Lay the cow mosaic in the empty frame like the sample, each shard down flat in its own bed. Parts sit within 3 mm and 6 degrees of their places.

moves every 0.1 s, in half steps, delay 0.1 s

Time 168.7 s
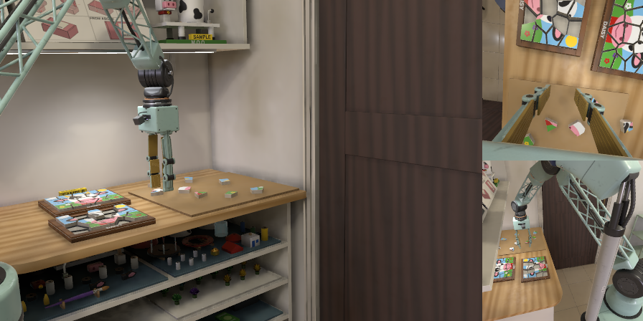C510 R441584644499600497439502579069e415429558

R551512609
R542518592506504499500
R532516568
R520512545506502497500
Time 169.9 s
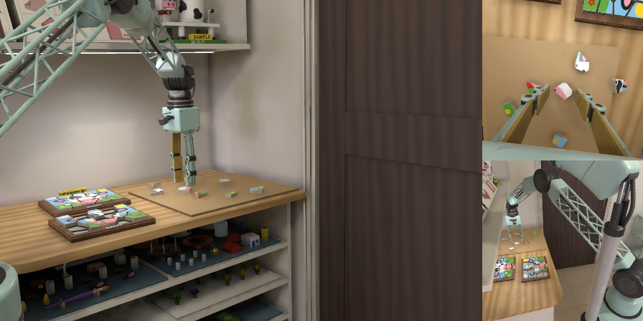C510 R452590669500600500442500581070e421448571

R500520500
R500510500
R500506500
hold
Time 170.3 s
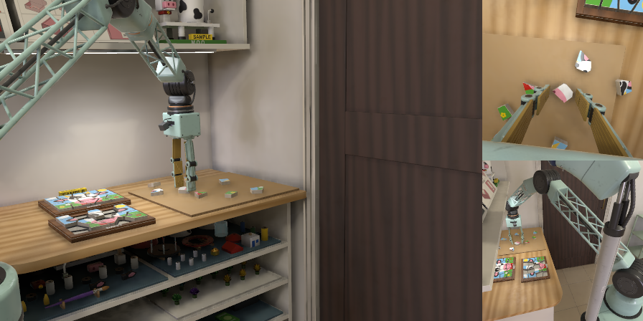C510 R453592669500600500442500581070e421449571

R500502500500500500460
R500500500500500500460
R500500500500500500460
R500500500500500500460
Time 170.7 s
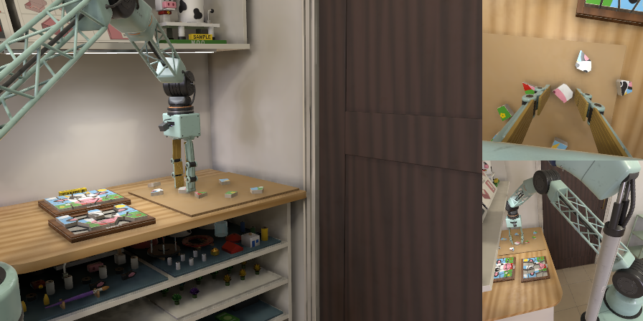C510 R452592669500600500442500581056e421450571

R500500500500500500490
R500500500500500500490
R500500500500500500490
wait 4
R500484500
R498468498
R492464487500502500500
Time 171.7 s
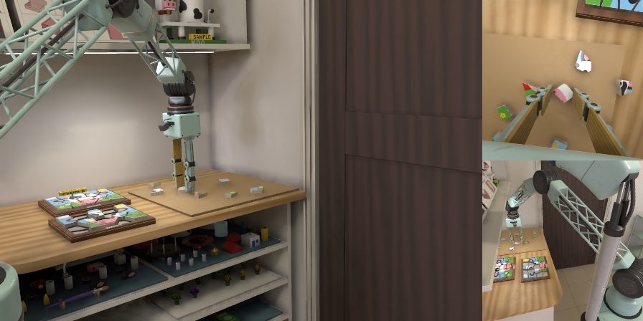C510 R452591669500600500442500581055e421448570

R483474472500506500500
R469478447500514500500
R455478425498520500500
R443484404498526500500
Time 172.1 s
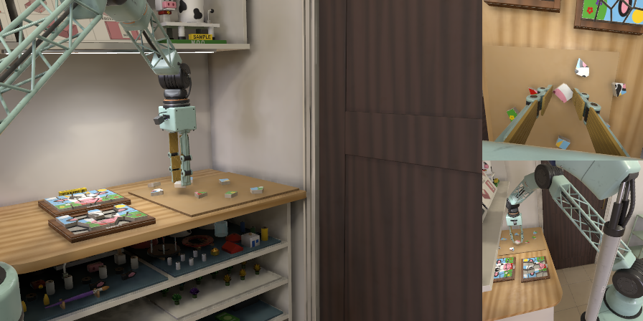C510 R448585661501600501448499585055e416435563

R435492393496528503500
R432496388496530503500
R434496387494530503500
R434498386494530503500
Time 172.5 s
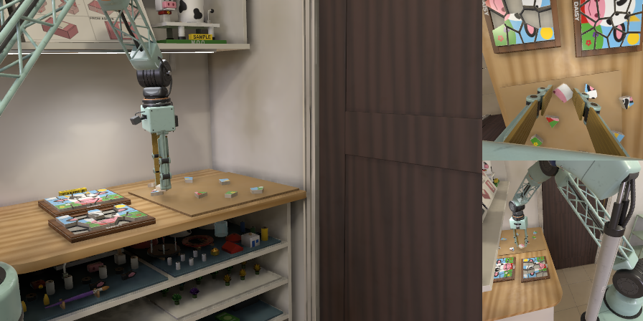C510 R434583639501600503467498594055e409419550

R432498388494530503500
R432498388494530503500
R434498387494530503500
R434502387494528503500
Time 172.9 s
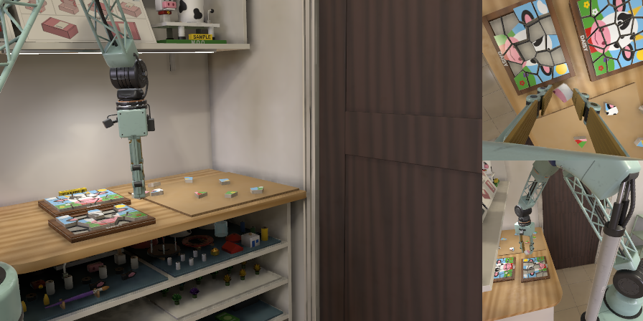C510 R420583614501600503489497599055e401406537

R435506391494528503500
R443512406494526503500
R452512423494520503500
R469512447494514503500
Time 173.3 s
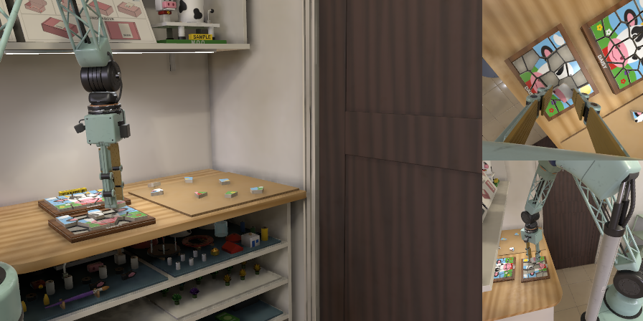C510 R407585593502600503509497600055e394399529

R480506469494508503500
R492504487496504503500
hold
hold
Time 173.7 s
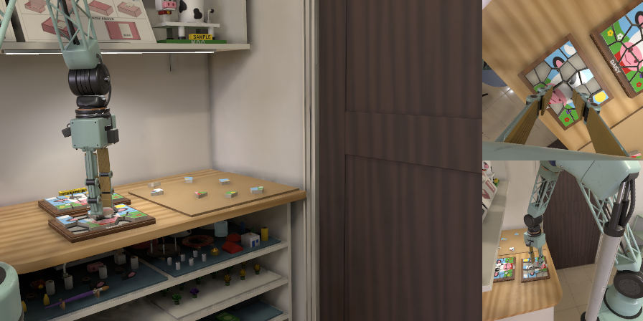C510 R403586586501600500514500599055e393399528

hold
R500508502
R500516502
R500518502
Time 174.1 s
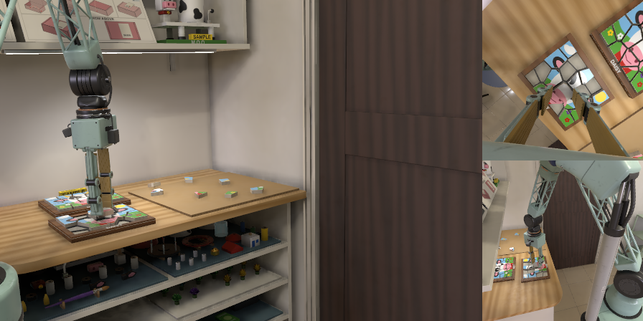C510 R403587587500600500514500599055e394400530

R500514500
R500512498
R500508500
R500504500
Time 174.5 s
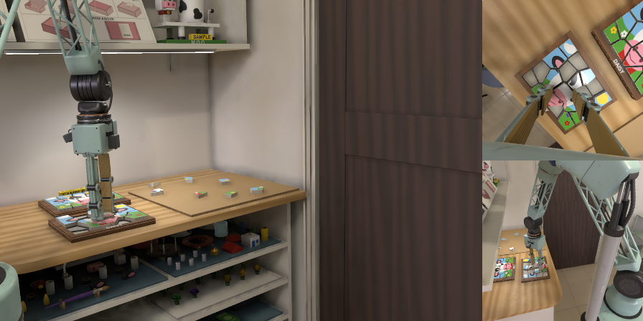C510 R404590587500600500514500599055e394401532

hold
hold
R500500500
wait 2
R500500500500500500510
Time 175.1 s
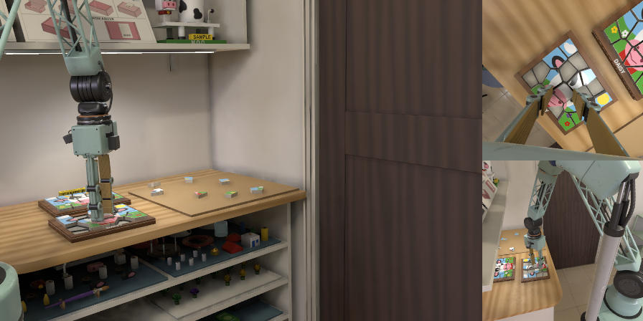C510 R403590587500600500514500599055e394401532

R500500500500500500506
hold
hold
hold
hold
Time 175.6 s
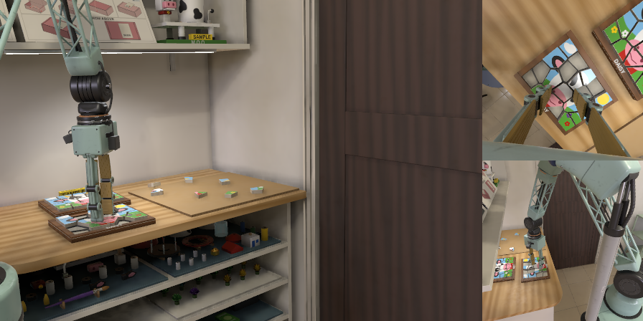C510 R404590587500600500514500599061e394401532

R500498500
R500490500
R500486500
R501490504
R501498506500500500471
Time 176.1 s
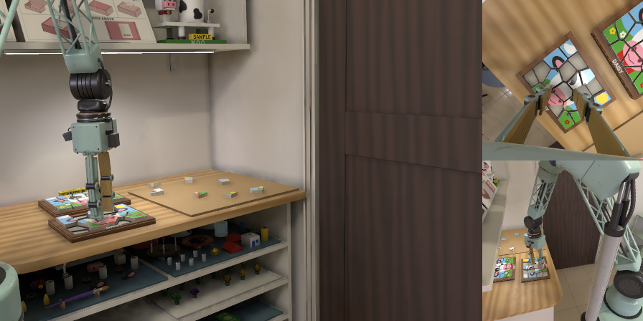C510 R404588587500600500514500599061e394400531

R501502504
R500504502
R500508500
R500510500
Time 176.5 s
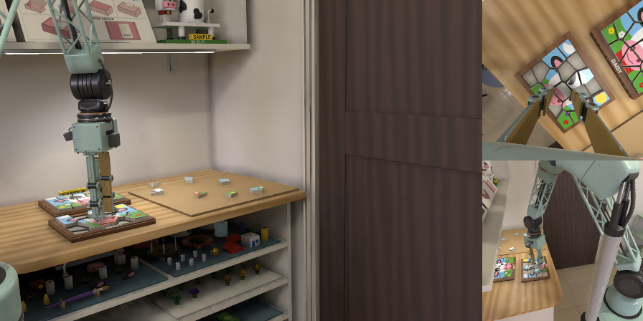C510 R404589588500600500514500599035e394401532

R500510500
R500510500
hold
hold
hold
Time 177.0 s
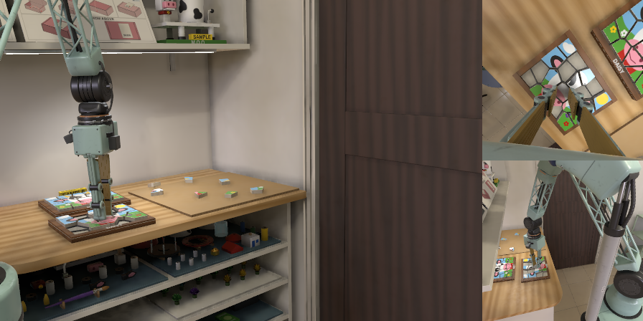C510 R404590588500600500514500599032e394402533

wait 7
R500492500
R502482502500500500503
R509478515
R518482535500502500504
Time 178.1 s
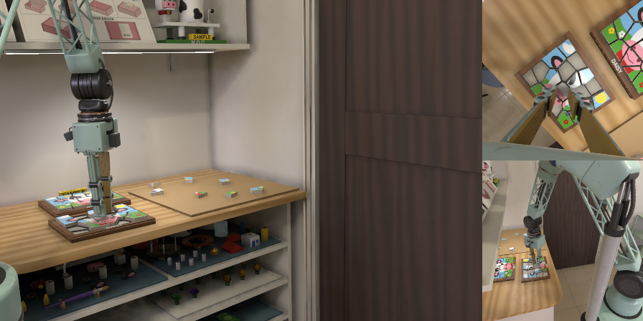C510 R404587589500600500514500599033e394401531

R536484567
R554484592500502500503
R567492608
R572498613502502500500
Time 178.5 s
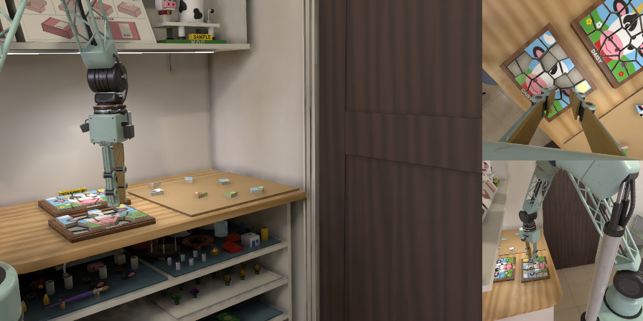C510 R415584606499600499516501599039e400406537

R576502613502502498500
R580502612504502497504
R580502610504502497500
R583502608506504497503
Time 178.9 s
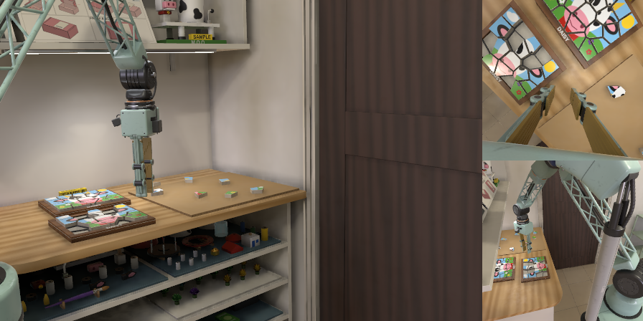C510 R433584633499600498517503598045e409418549

R584504609
R587502607506502497500
R587504607
R587502605506502497504
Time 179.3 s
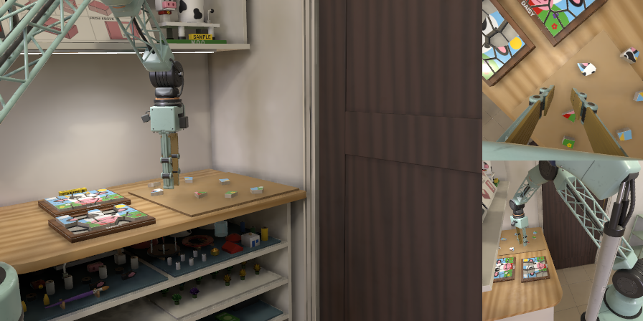C510 R449584653499600498519503598046e419434561

R587504607506504497500
R583504608506504497503
R574504601
R563504595
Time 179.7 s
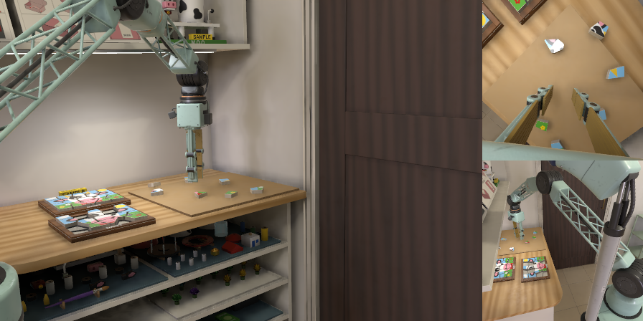C510 R466584674498600497521503598053e429457573

R546504590505502495500
R531504584505502495504
R511504575
R492504570506502497503
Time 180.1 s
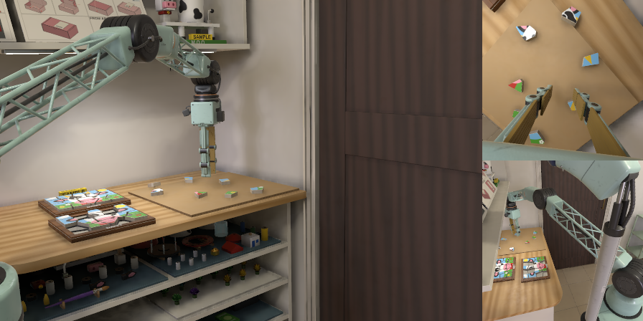C510 R473584693500600498522502598059e432482584

R459508566
R427510561
R411514552
R413518537502502500500
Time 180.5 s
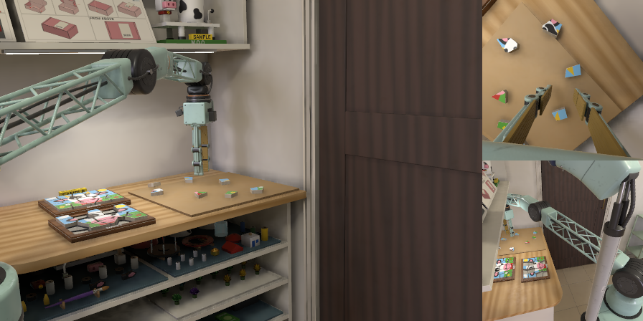C510 R460586704500600499522500597060e425500591

R433514524
R456508514
R477504508
hold
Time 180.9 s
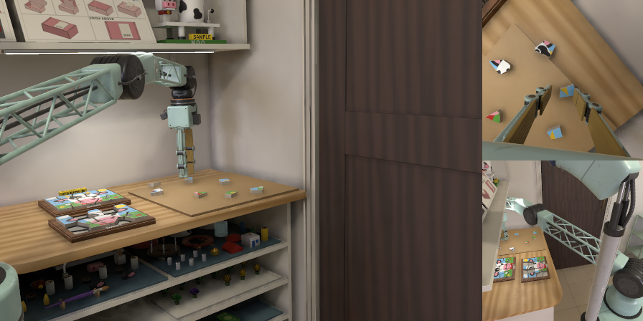C510 R450588707501600500524500597060e419500593

hold
hold
B501500500
B508500500
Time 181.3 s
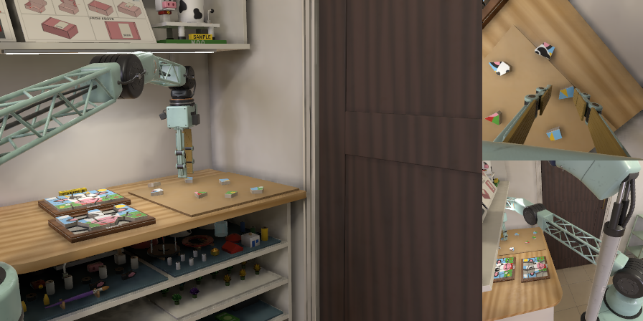C510 R450588707500600500523500597060e419500593

B515500500
B516500500
B509500500
hold
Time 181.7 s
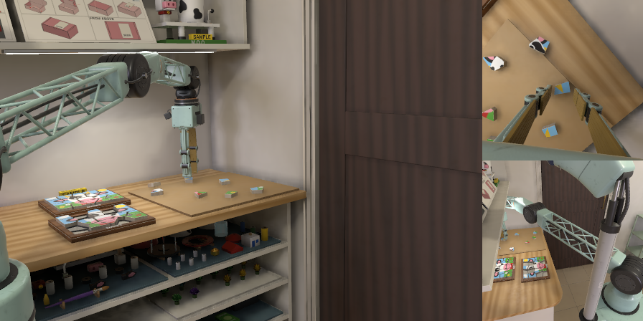C510 R454588711500600500524500597060e424500596

R498500500
hold
hold
hold
R498506498
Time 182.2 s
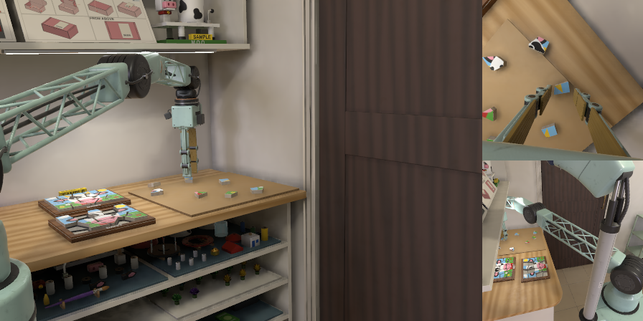C510 R454588710500600500523500597060e423500596

R496514499
R498518498
R500516500
R500510500
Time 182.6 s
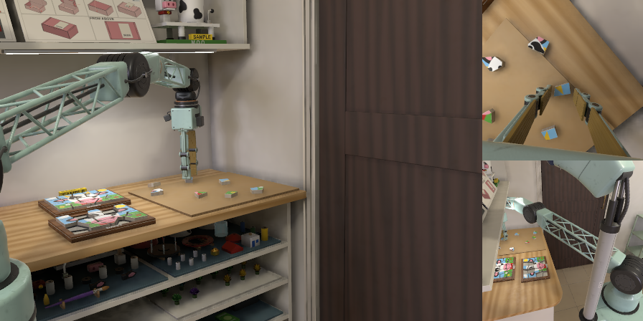C510 R453591710500600500523500597060e423499596

R500506500
hold
hold
hold
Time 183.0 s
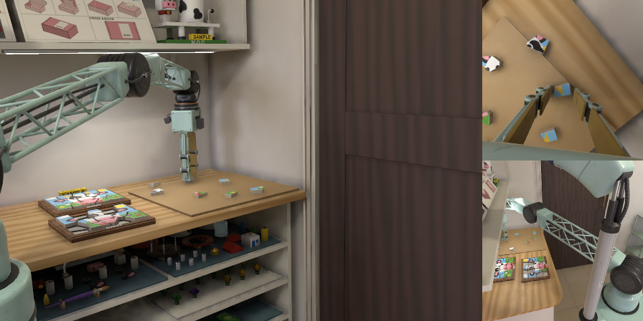C510 R453592710500600500523500597060e423499596

R500500500500500500460
R500500500500500500460
R500500502500500500460
R500500502500500500460
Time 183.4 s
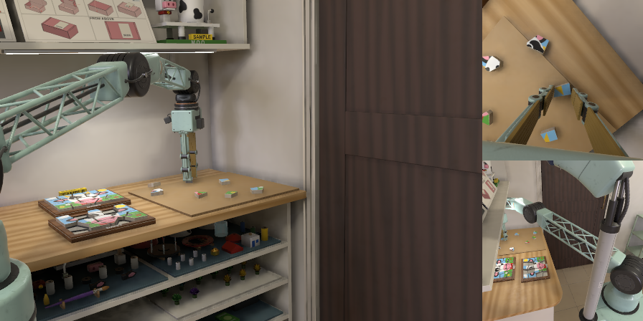C510 R453592710500600500523500597045e423500596

R500502500500500500490
R500500498500500500490
R500500500500500500490
hold
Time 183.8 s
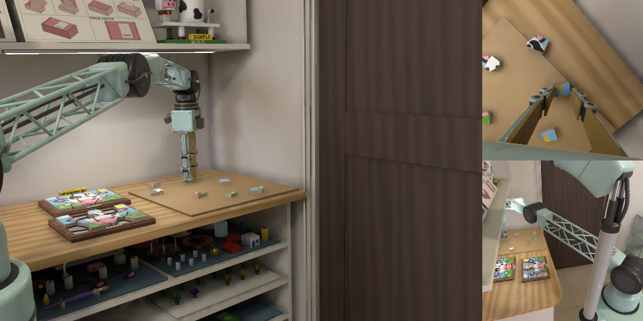C510 R453592710500600500523500597045e423500596

hold
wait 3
R500484500
R502468498
R513464496500496500500
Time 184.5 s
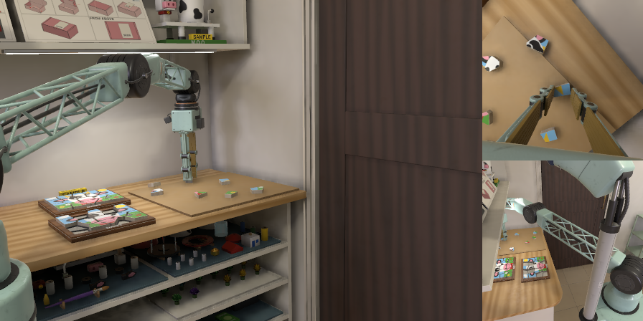C510 R453591710500600500523500597045e423498596

R529476493500492500500
R556484484498484502500
R581482476498478502500
R602488468500472500500
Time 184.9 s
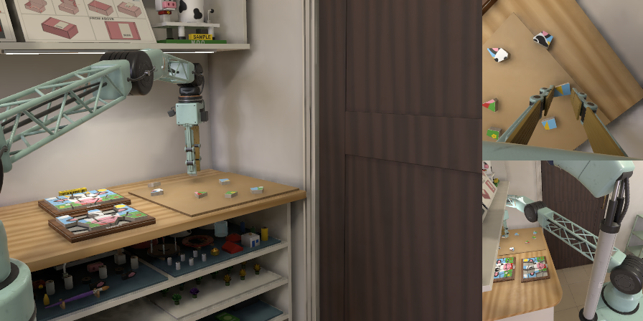C510 R462585708500600500515500599045e430500594

R609496461500468500500
R616498456500466498500
R621500449500466498500
R619498437500464498500
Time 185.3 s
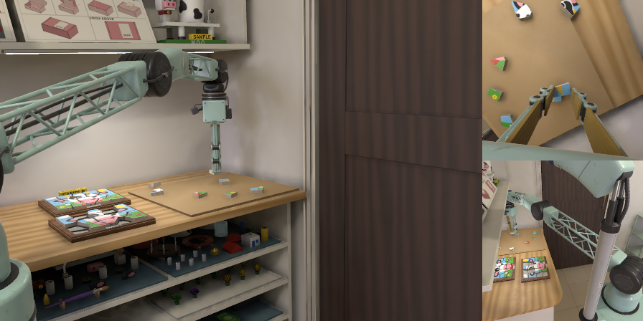C510 R485584699499600500491500600045e444498589

R614496430500464498500
R591498426500468498500
R566498424500472498500
R532496426500474498500
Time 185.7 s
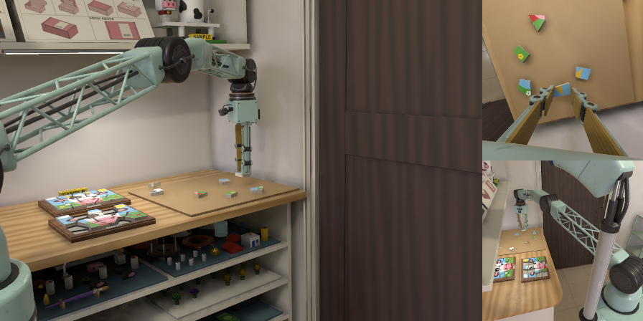C510 R507584684499600500466499594045e455482579

R492496428500476498500
R456494430498476498500
R420494435498472498500
R395496441496466499500
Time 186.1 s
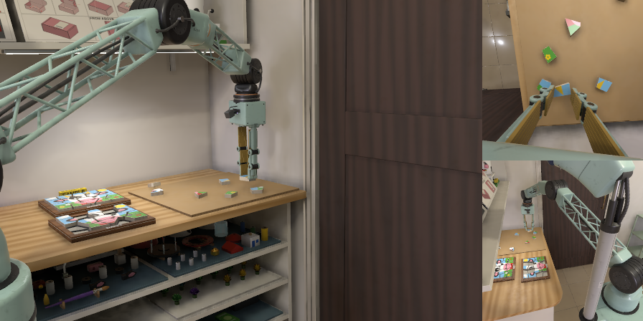C510 R504584669500600502449498586045e450456569

R377498444496464499500
R372498449494464501500
R370498451494462503500
R370498451495462505500
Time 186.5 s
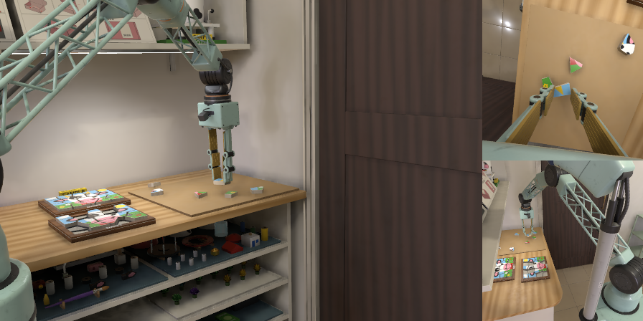C510 R478583658502600502428500569045e434437562

R372498449495464505500
R372498449495464505500
R371500447496462503500
R374500442496462503500
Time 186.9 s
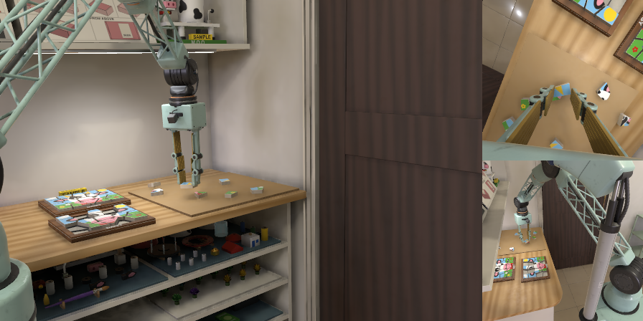C510 R451583647501600501411501547045e419424556

R376498438494462503500
R377498436495462505500
R379500433495462505500
R382500429497464505500
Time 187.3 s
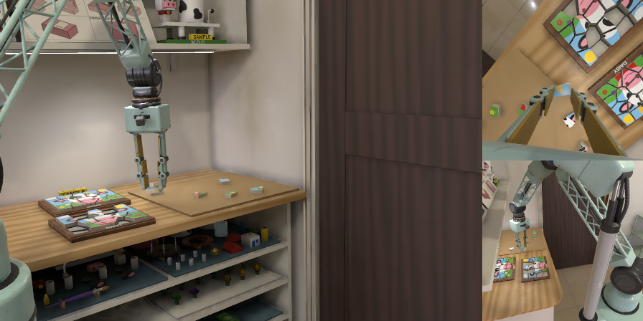C510 R422583631502600501401501516045e404413549

R386500424496464503500
R389498420496462503500
R392502417494462503500
R400508416495464505500
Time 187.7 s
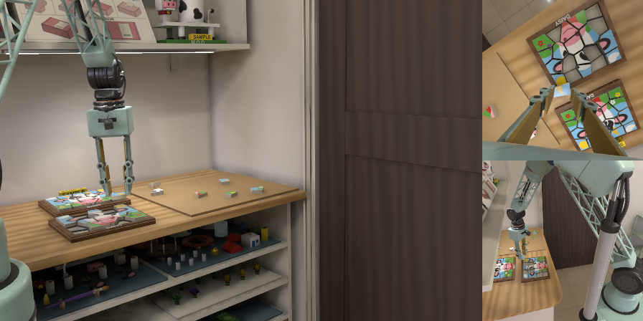C510 R401583616502600502400502491045e391405541

R414514425495470505500
R433516438495476505500
R454512457494484503500
R473508474496490503500
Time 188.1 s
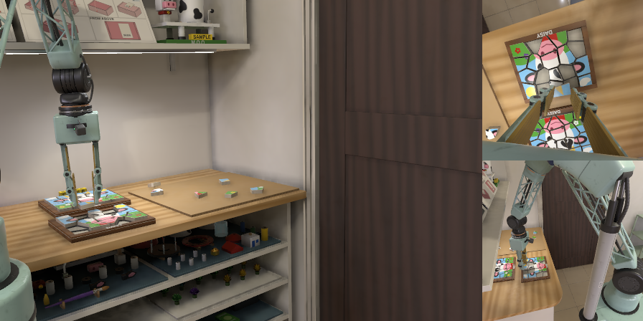C510 R385585601501600501404501471045e383401536

R488504490
hold
hold
hold
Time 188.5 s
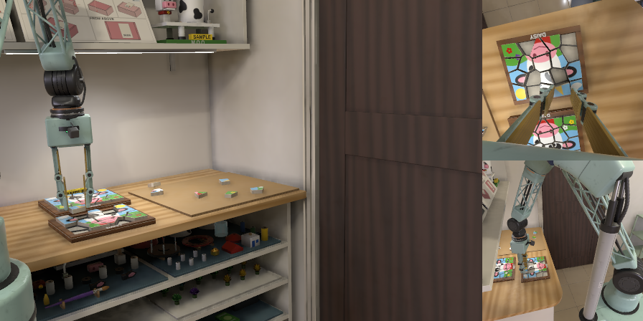C510 R382586599500600500405500468045e382401536

R500502500
R500508500
R500514500
R500518500
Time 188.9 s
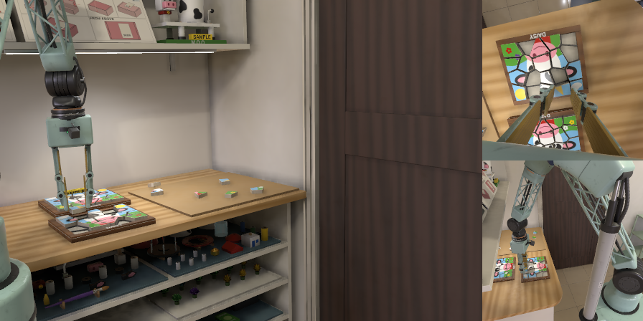C510 R382587599500600500405500468045e382402538

R500516500
R500512500
R500506500
R500504500
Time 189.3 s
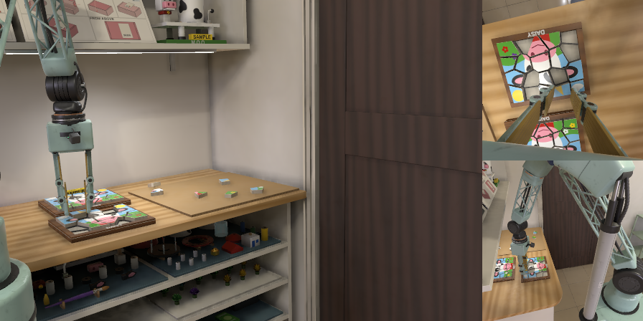C510 R382590599500600500405500468045e382404540

hold
hold
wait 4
R500500500500500500510
R500500500500500500506
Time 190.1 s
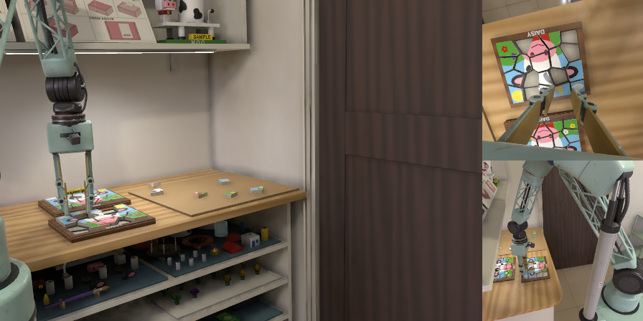C510 R382590599500600500405500468045e382404540

hold
hold
R500498500
R500490500
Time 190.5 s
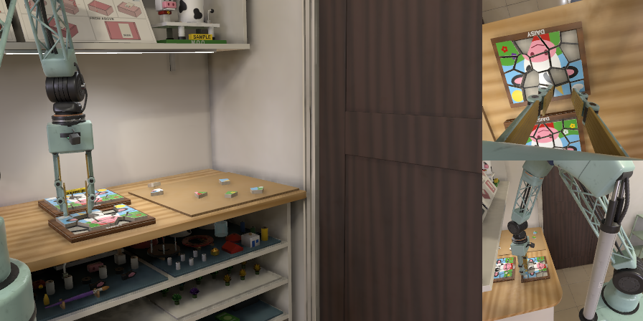C510 R382590599500600500405500468051e382404540

R502486498
R503490493
R505500493500500500471
hold
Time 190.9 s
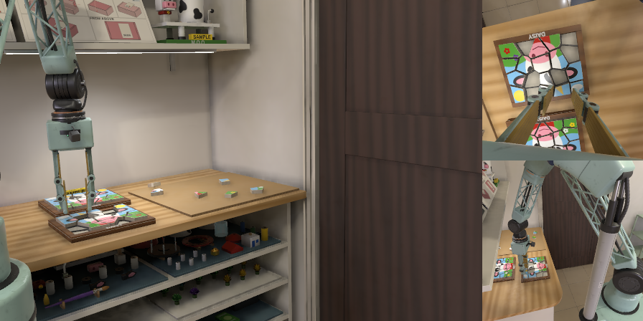C510 R383588598500600500405500468051e383402538

R500506500
R500508500
R500510500
R500510500
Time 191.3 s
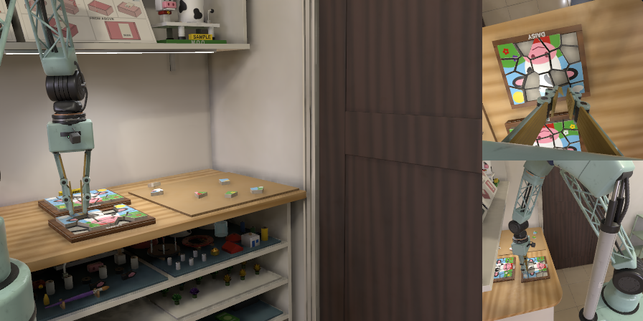C510 R383590598500600500405500468022e383403539

R500508500
R500504500
R500504500
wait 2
R500492500
R502480502500500500503
